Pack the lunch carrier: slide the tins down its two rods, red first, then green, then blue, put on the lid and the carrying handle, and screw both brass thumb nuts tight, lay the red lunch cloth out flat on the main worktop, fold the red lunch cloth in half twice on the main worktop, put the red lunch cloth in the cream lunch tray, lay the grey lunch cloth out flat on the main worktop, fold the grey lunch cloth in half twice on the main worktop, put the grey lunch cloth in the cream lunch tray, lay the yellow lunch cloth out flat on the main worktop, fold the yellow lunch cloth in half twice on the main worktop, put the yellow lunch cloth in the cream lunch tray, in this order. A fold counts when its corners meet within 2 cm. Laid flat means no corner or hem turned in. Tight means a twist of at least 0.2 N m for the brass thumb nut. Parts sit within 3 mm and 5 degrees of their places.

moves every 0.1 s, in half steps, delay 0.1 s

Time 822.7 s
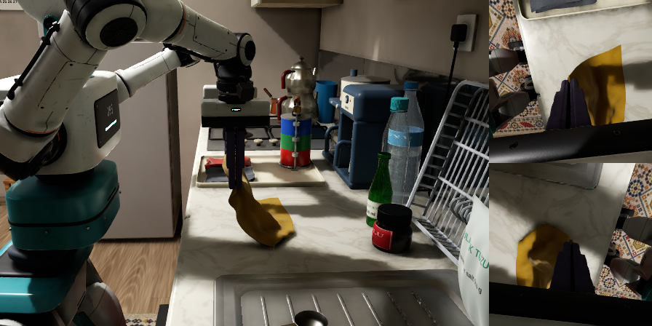C518 R495584459500600500401500490002e456501398 L491585520499600500600501507003e457523587

R479466485 L483466486
R477464484 L481464485
R476464485500498500500 L479464485
R476464485 L477464487
R474462487 L474462487
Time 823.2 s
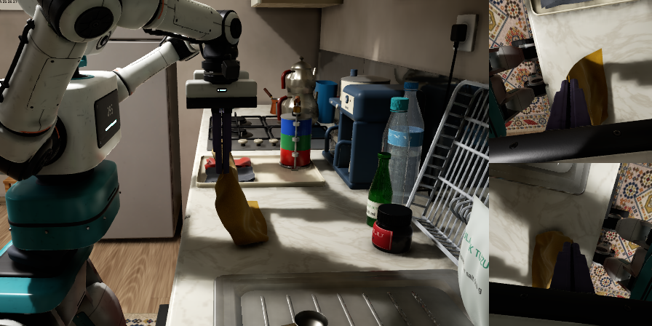C518 R489574455501600500401501489002e449499392 L485575516499600500600501506003e456518585

R473464486499498502500 L472462487
R471466484 L470466486e488474490
R470468486 L469468488
R470472489 L468472489
R469476490499498502500e491508480 L468476492
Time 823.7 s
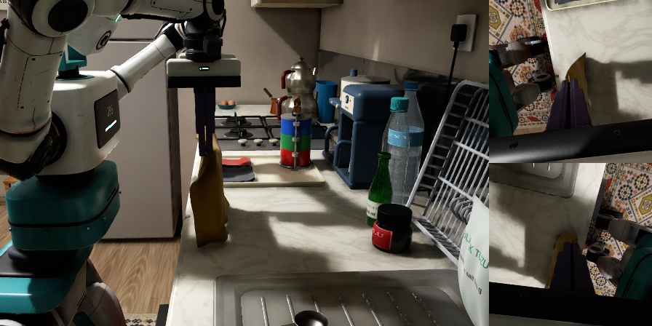C518 R481564451500600500401500488002e442497388 L477565512499600500600501506003e453512582

R468482492 L468482492
R468490492 L466488491
R462494493502498501500 L462494493500500503500
R458498494500498503500 L457498496
R453500495500498503500 L453500498500500503500
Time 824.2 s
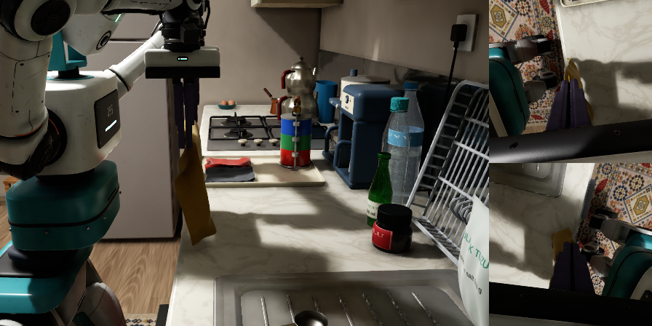C518 R472561449500600500401500486002e438498383 L467562510499600500600501506003e451509582

R448500497499496504500 L450500498e485488506
R450500498 L450498498499500504500e485488506
R457500499499498504500 L456500498
R470502499 L470502499
R483506499500498503500 L484506500500500503500
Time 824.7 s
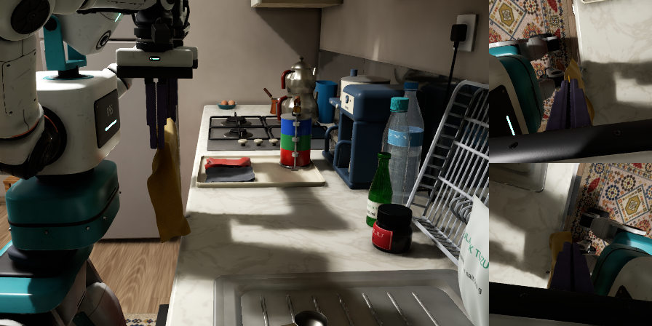C518 R459561449497600499401497484002e434498379 L455562510497600499600503506003e447507583

R490522500 L492522501
R496538499 L496538499
R500538500 L498538499
R500530500 L500530500
R500516500 L499516502
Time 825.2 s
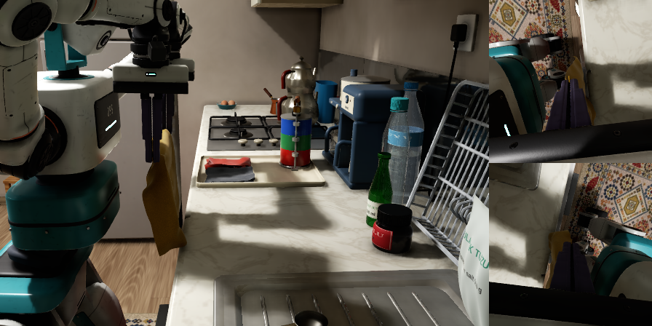C518 R457568448496600500402496483002e434499378 L453569509496600500600504506003e449509584

hold
L500500500
hold
hold
hold
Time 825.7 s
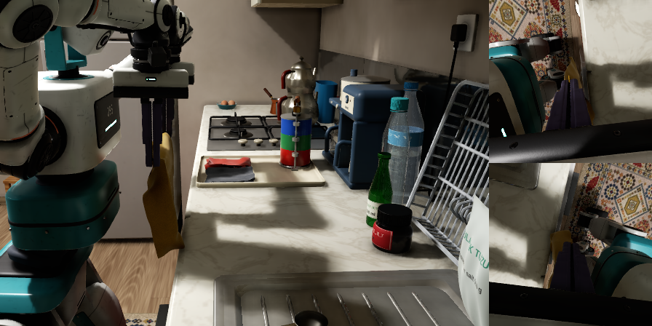C518 R457569449496600500402496483002e435500378 L453570510496600499600504506003e449510584

hold
hold
hold
hold
hold
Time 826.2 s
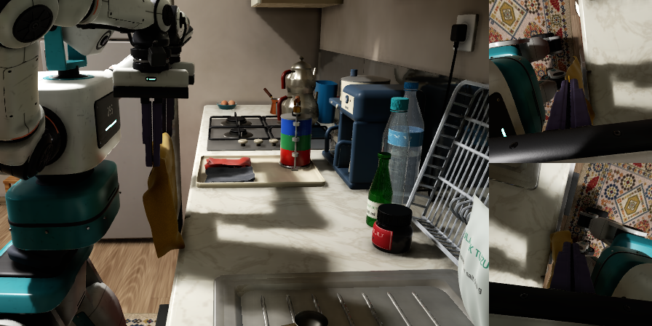C518 R457569449496600500402496483002e435500378 L453570510496600499600504506003e449510584

hold
hold
hold
hold
hold
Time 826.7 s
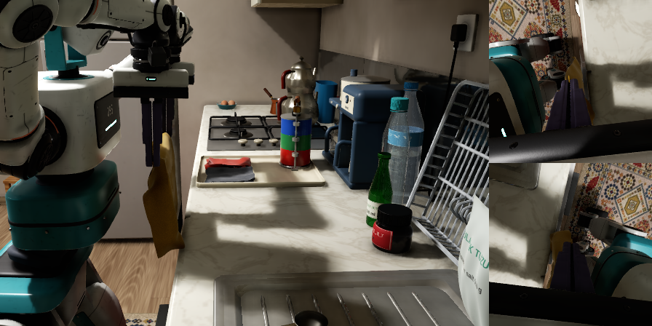C518 R457569449496600500402496483002e435500378 L453570510496600500600504506003e449510584

hold
hold
hold
hold
hold
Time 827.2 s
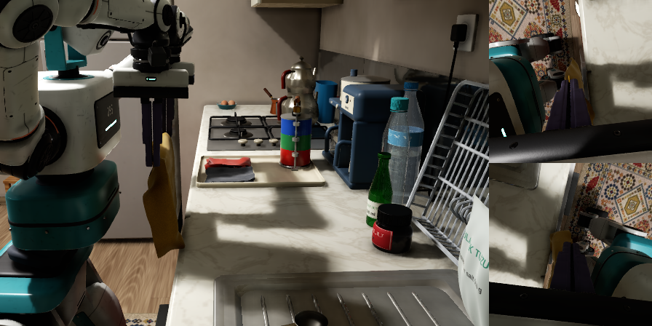C518 R457569449496600500402496483002e435500378 L453570510496600500600504506003e449510584

hold
hold
hold
hold
hold
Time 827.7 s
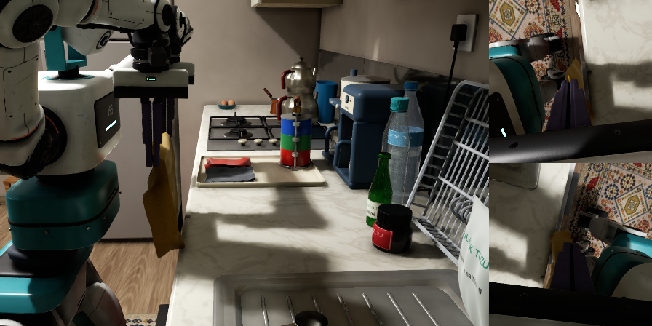C518 R457569449496600500402496483002e435500378 L453570510496600500600504506003e449510584

hold
hold
hold
R498492499 L500490500
R498482499499500502500 L500482500500500503500
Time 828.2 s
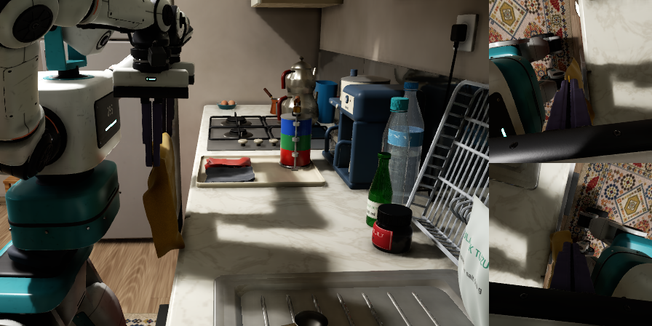C518 R457569448496600500402496483002e435500378 L453570510496600500600504506003e449510584

R497472500499500504500 L497474500e493488497
R494470501501500506500 L496470499499500504500e491486495
R490472500499500504500 L493472499501500506500
R488478498499500504500 L490480500501500506500
R490486500499500504500 L488486498499500504500
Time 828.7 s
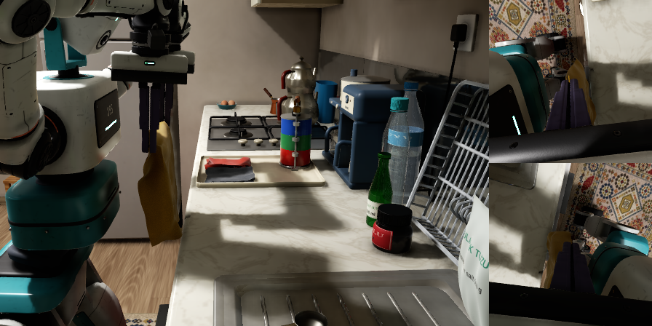C518 R456562448493600499402493483002e434499378 L452563509492600500599508506003e448507584

R486492499499500507500 L488492498501500506500
R480498499500502510500 L483498499501500508500
R477502500500502510500 L478502498500500510500
R484508500499500507500 L484508500499500507500
R493512499 L492512501
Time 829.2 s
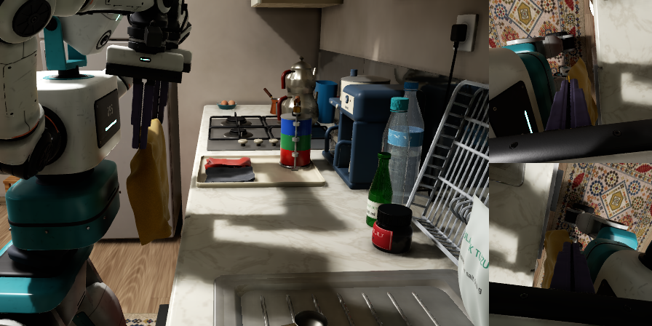C518 R451561448486599499402486484002e434498378 L447562509485599499599515506003e448507583

R498518499500500503500 L498516499
R500522500 L500518500
R500526500 L500522500
R500528500e500502500 L500524500499500502500
R500526500 L500522500
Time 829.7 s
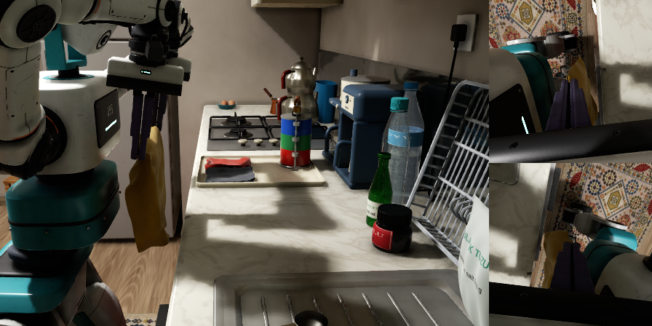C518 R450567448484599499403484484002e436500378 L447567509484599499599516506003e450509584

R500520500 L500518500
hold
R501502498
hold
R500500500
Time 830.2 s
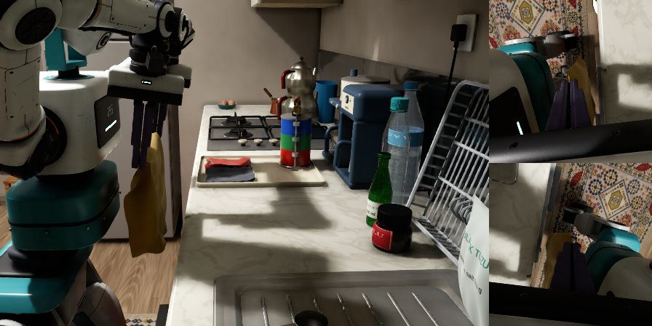C518 R450570448485599499403485484002e436500378 L447570509484599499598516506003e451511584

hold
hold
hold
hold
hold
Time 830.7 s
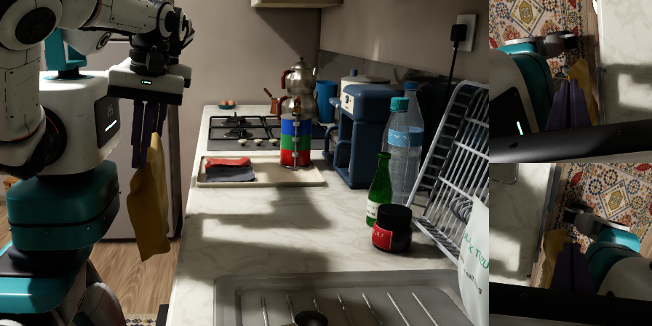C518 R450570448484599499403485484002e436500378 L447570509484599499598516506003e450511584

hold
hold
hold
hold
hold
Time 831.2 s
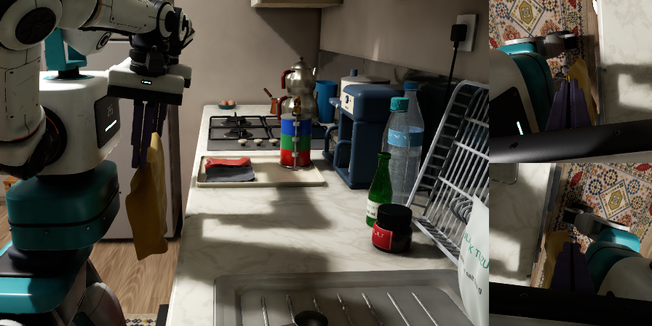C518 R450570448484599499403485484002e436500378 L447570509484599499598516506003e450511584

hold
hold
hold
hold
hold
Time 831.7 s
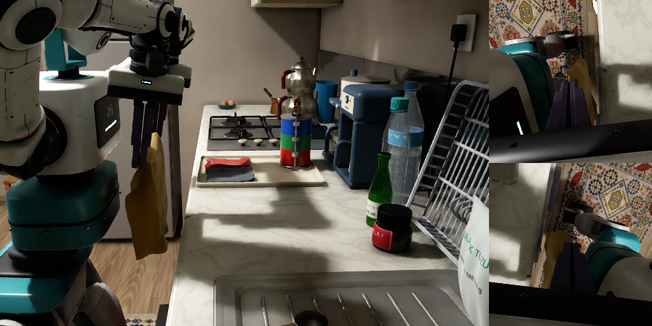C518 R450570448485599499403485484002e436500378 L447570509484599499598516506003e450511584

hold
hold
hold
hold
hold
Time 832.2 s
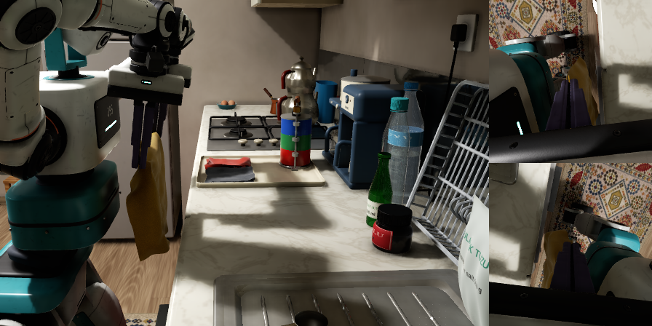C518 R450570448485599499403485484002e436500378 L447570509484599499598516506003e450511584

hold
hold
hold
hold
hold
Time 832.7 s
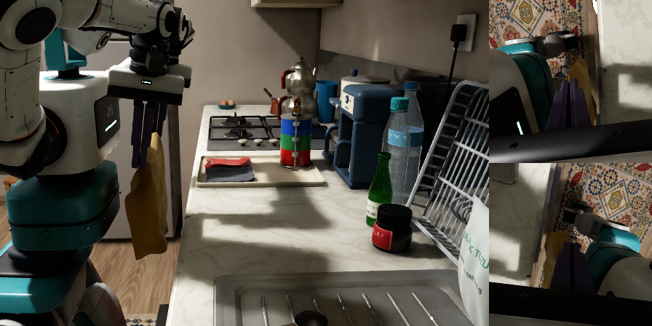C518 R450570448485599499403485484002e436500378 L447570509484599499598516506003e451511584

R508504499 L509504502501500498500
R516506500500500497500 L516506503500500497500e499500502
R526508500 L526508503500500497500e499500502
R533510501500502497500 L533510504501502496500
R537512502499502494500 L536514503501502496500
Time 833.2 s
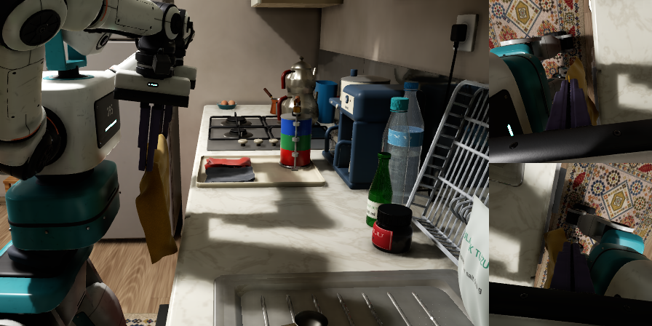C518 R455572448486599499402486484002e437501378 L451571510486599499599514506003e450511584

R536512501 L536514503499500494500
R536512501500500497500 L535512505
R536512501500502497500 L535512505501500496500
R536514501500502497500 L536512503
R536514501 L534512502
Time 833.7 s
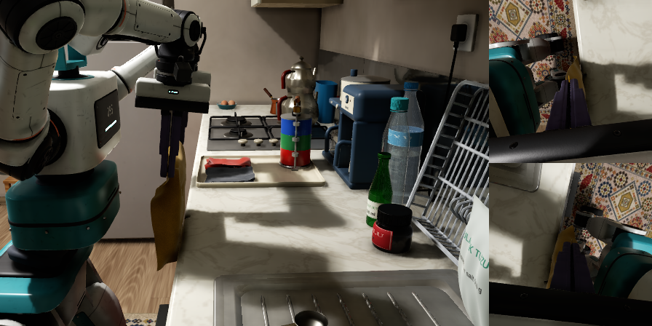C518 R465575449489599499402489486002e441502380 L461575511489599500599511506003e453514584

R534512502498502499500 L534512502
R534512502 L536512503e505504497
R536512503 L537512502
R536512501501502498500 L536512501
R536514501 L534514502
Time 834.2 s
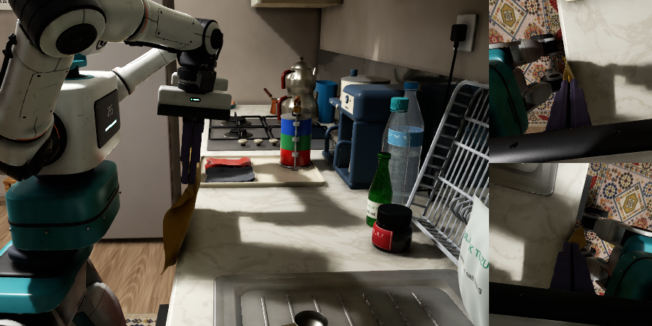C518 R474579449489599499401489487002e447503383 L471578511489599500599511506003e455516583

R534514502500502500500 L534514502
R534514502 L534514502
R534514502498502499500 L534514502
R534516502 L534514502
R533516501500502500500 L534516502500500500500
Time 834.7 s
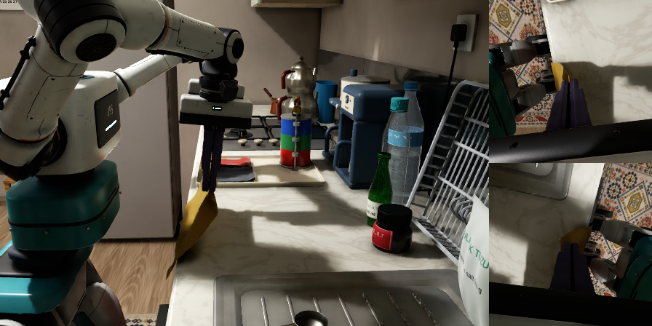C518 R484583450489599499401489488002e452505386 L480582512489599500599511506003e459520581

R532518502e516504515 L532518502
R532518502499502502500 L532518502500500500500
R532518502499502502500 L532518502499500502500
R533520501 L532520502e509506489
R533520501500502500500 L532520502
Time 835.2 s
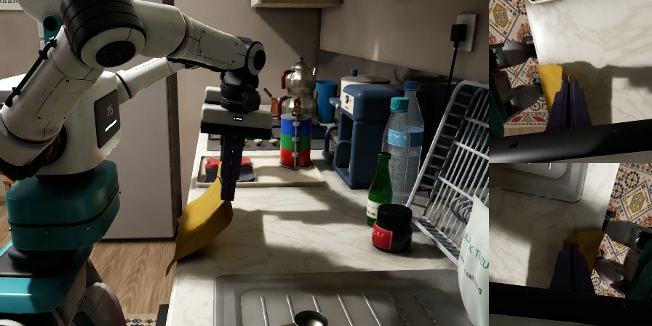C518 R493588450488599499401488490002e457507391 L489587512488599499599512506003e462524579

R530520501500502500500 L532520502500500500500
R530520501500502500500 L532522502
R532522502500502503500 L530522501500500503500
R530522501 L530520501
R530522501 L532520502
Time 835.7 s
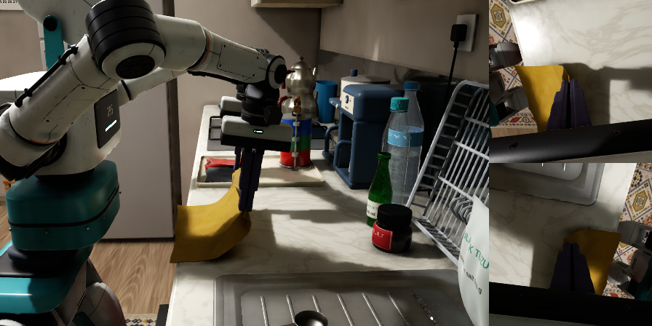C518 R501593451486599499401486492002e463511395 L498593513486599499599514506003e465527576

R530520501500502500500 L530520501500500500500
R530520501499502502500 L530520501499500502500
R530522501 L529522503500500503500
R530522501499500502500 L529524503
R530522501500502503500 L530522501499500502500
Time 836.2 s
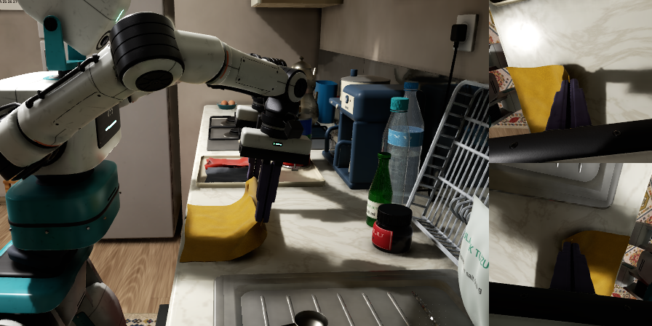C518 R509599451484599499402484492002e468515399 L506599513484599499599516506003e468532572

R530522501500502503500 L530522501499500502500
R529522503 L530522501e511512480
R529522503499500502500e521534512 L529522503502500501500e509508476
R530522501 L530520501500500503500
R530524501500502503500 L530522501
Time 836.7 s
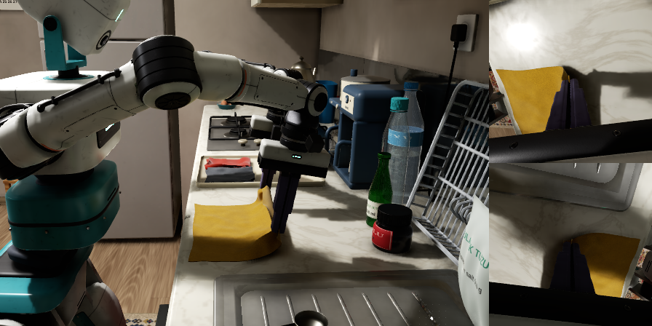C518 R518605452482598499402482493002e474522404 L514605514482598499598518506003e472536567

R530522501 L529522503
R529522503 L529522503500500500500
R530520501 L530522501
R530522501499500502500 L532522502
R530522501 L532522502502500501500
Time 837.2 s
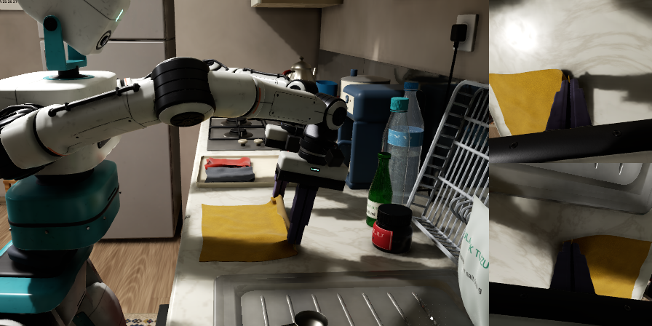C518 R526611452480598499402480494002e478530410 L522611514481598499598519506003e474541560

R529522503 L529520503
R524516502 L523518500500500500500
R517512501 L517512501
R508506499500500500500
R503502500 L503502500
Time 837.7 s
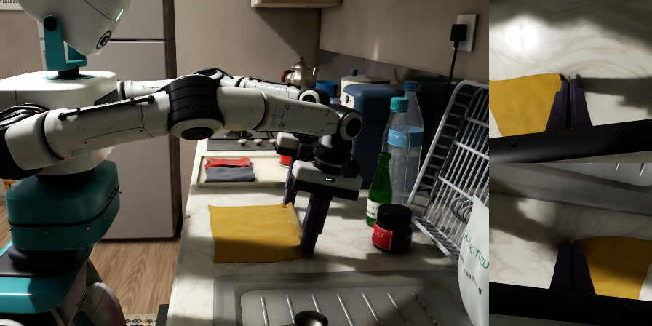C518 R532616453479598499402479494002e481537417 L528616514480598499598520506003e476546551

hold
hold
hold
R501500498499500502500 L500500500499500502500
R501500498499500504500 L500500503
R501502498501500506500 L500502503500500503500
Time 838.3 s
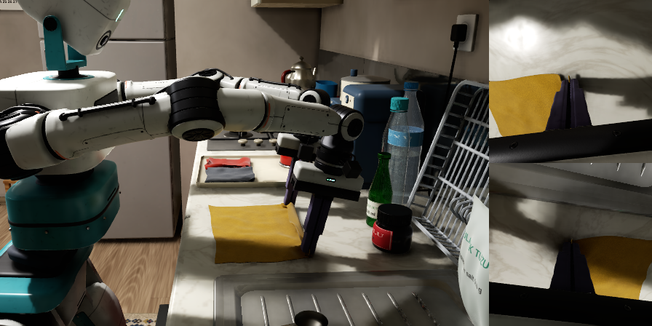C518 R532616453479598498403479494002e481537418 L529616514480598499598521506003e476546551

R500502497499500507500 L500502503501500506500
R501502496499500507500 L500502503
R500502497499500507500 L500502503500500503500
R500502497498500506500 L499502504500500503500
R500500497499500504500
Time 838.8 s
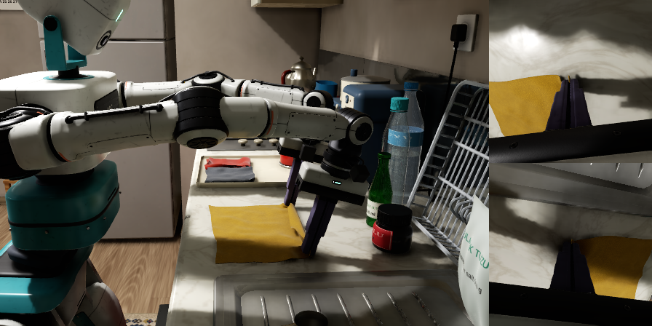C518 R532616452472596499404472494002e483542423 L529616515476597498597524506003e477548548

hold
R501500498499500502500
hold
hold
hold
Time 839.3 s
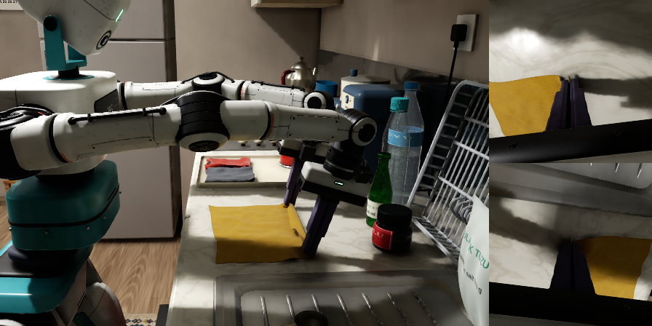C518 R533616452470596498405470494002e483544426 L529616515476597498597524506003e477548548

R501500498498500496510 L502500501500500500510
R503500500498500493500 L503500503500500497500
R505500497500500490500 L504500501501500493500
R507500498502500488518 L507498501502500491518
R507498501500500487500 L507500498501500493500
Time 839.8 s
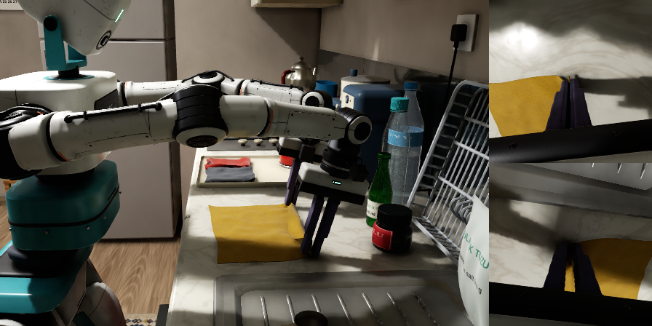C518 R533617452476597498403476494020e482541422 L529616515479598499598521506013e477547550

R506500502500500487506 L508500499501500493505
R509500502500500487500 L510500500500500490500
R510500500502500488500 L510500500500500490500
R510500500503500490500 L510500500499500492500
R510502500502500491500 L512502502501500493500e497490507
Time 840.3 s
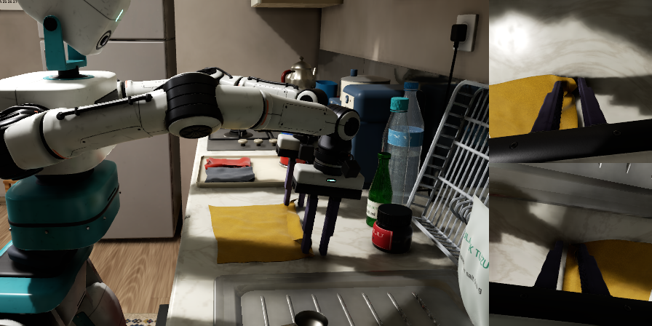C518 R536616452488599499401488494026e481536415 L532617515487599499599513506026e476546554

R513502500499500492500 L513502500501500493500
R514502501499500492500 L513502500500500490500
R514502501501500493500 L514502501500500490500
R514500499501500493500 L515502504501500493500
R514500499501500493500 L513502503501500496500
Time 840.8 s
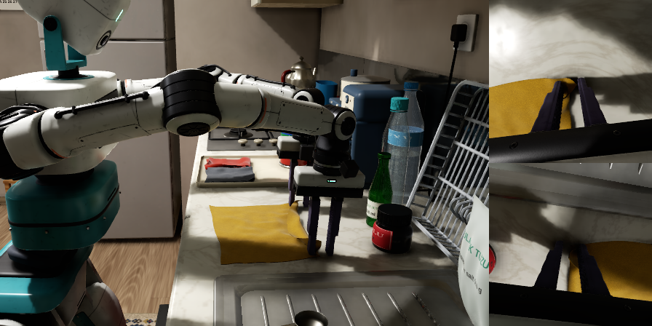C518 R539617452495600499400495494026e480534414 L535617516495600500600505506026e476544556

R514502499 L515502504500500497500
R517502498 L516500503500500497500
R517502498501500498500 L516500503
R514500499500500497500 L516502503500500497500
R513500497500500497500 L513502503
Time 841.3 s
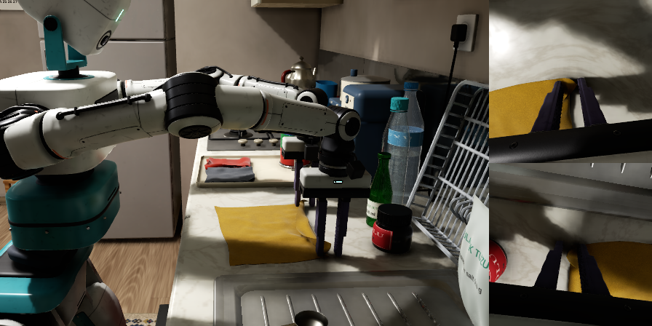C518 R543617452498600500400498494026e481535415 L540617517498600500600502506026e476545554

R510500500500500497500 L510500503500500497500
R508500499500500497500 L507500501
R506498499500500497500 L504496501500500497500
R503496500500500497500 L503494500
R501490498500500497500 L502490501501500496500
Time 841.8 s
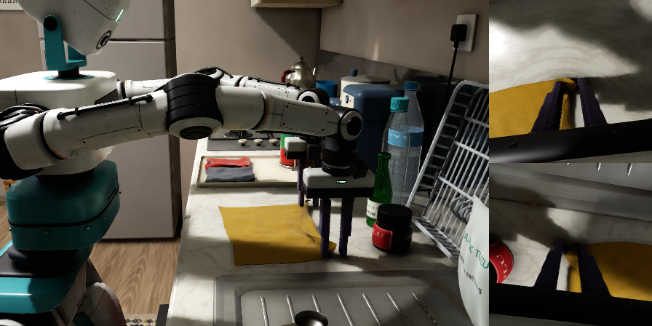C518 R546617452501600499400501494026e481536415 L542617517500600500600500506026e476545553

R501488498500500497500 L500488500
R500484500 L502486501
R500484500501500498500 L501484498500500497500
R500486500501500498500 L500486500
R500490500500500497500 L500488500
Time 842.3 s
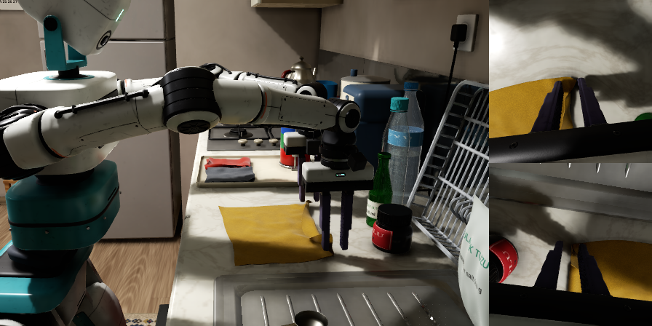C518 R546613451503600500400503494026e480533414 L542613517503600500600497506026e476543555

R502494501 L500494500
hold
hold
hold
R499492502 L497494500
R499484502502500501500 L494486501500500500497
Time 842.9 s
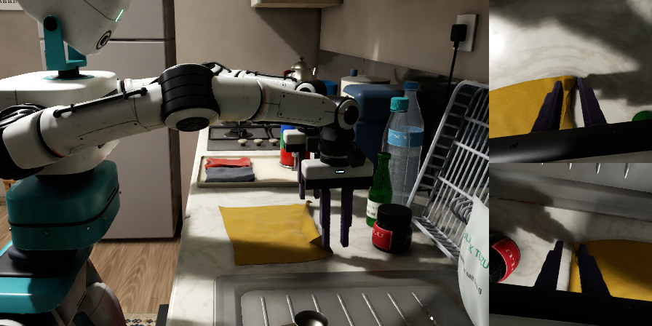C518 R546612451504600499400504494026e480532414 L542612517503600500600497506026e475542555

R499474502500498503500 L491476498
R499468502500498503500 L488470496500500503500e496480499
R497468503502500504500 L485472496e497476497
R497474503 L484476495500500503497e497482500
R496482505500500503500 L485484493500500503500
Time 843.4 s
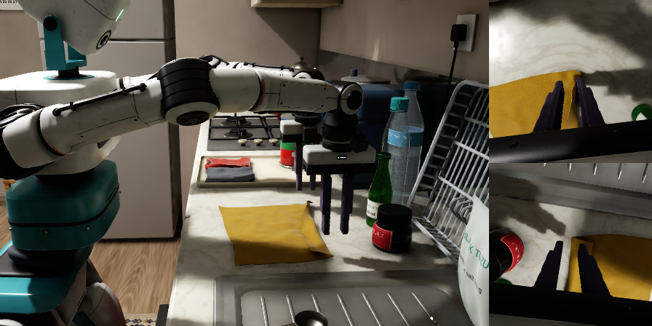C518 R545605452501600501400501494026e479530415 L539605516502600500600498506020e474538556

R495490503500500503496 L484490492
R493496505499500502500 L484494492
R489498507499500502493 L485496490499500502495
R485498509 L483498489
R482500509500500500497 L482498488
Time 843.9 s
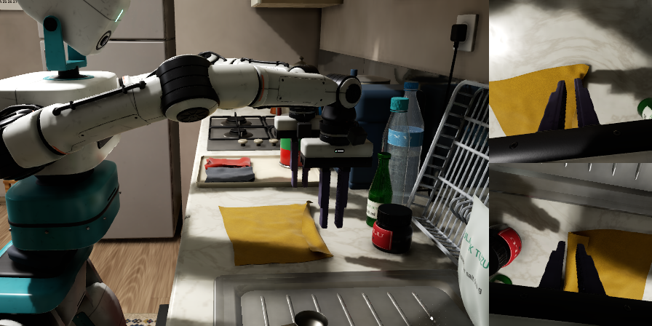C518 R543603454499600500400499493019e479529416 L535603514500600500600500506015e474536558

R480500509 L481498485
R477500510500500500497 L481498485500500500496
R474498513 L481498485
R470498514 L481498485
R467500515 L481498482
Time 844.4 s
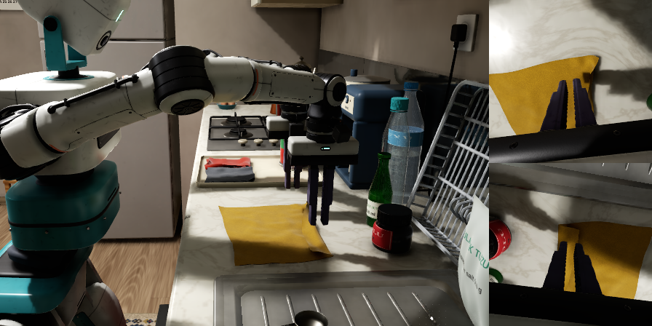C518 R537602457500600500400500493013e477526413 L529603510500600500600500506011e473534560

R466500514502500501496 L480498481
R463500517e489478491 L479500478
R462500518500500500500e488478493 L481500479500500500497
R467500515 L481500482
R477498510 L487500487
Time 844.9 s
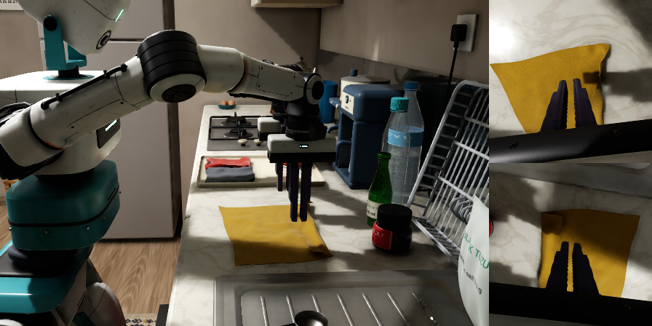C518 R527602461500600500400500493008e474521410 L524602505501600500600499506011e473533560

R488500506 L495500493
R496500502502500501503
R500500500502500501503
R500500500500500500503
R500500500500500500503
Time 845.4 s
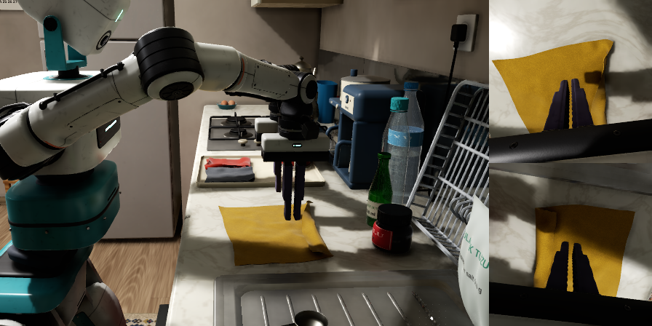C518 R525602462500600501400500494009e474520409 L523602503500600500600500506006e473533559

R500500500500500500497
hold
hold
hold
hold
hold
